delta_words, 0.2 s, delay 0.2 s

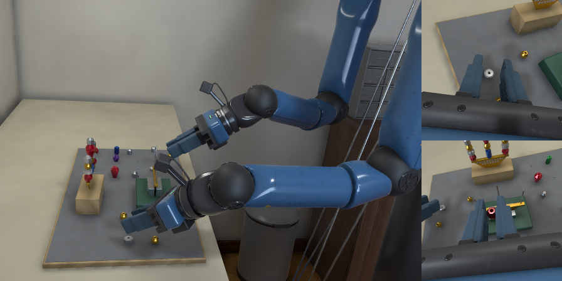R -50 365 878, -83 54 -13, -16 0 99, 17. L -106 448 700, -77 56 29, 36 0 93, 28. Camera 514, 3 36 93, 100 -9 0

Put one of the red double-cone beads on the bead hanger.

R right 3 up 6 near 26 ccw 1 close 17 L right 0
